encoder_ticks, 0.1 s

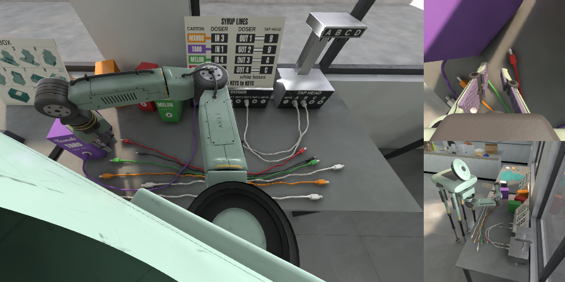R joints -24 97 -83 109 88 -87 55, 325 511 87, 5 21 -98, 98 -20 0, 25. Torso joints 611. Base. Head 24 57. Camera 220 29 548, 50 22 -84, 41 -91 0
1774,3147,1101,3291,3051,1055,2678,25,611,0,0,2048,2321,2695

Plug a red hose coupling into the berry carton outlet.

1812,3127,1099,3262,3057,1077,2489,25,609,0,0,2048,2323,2694
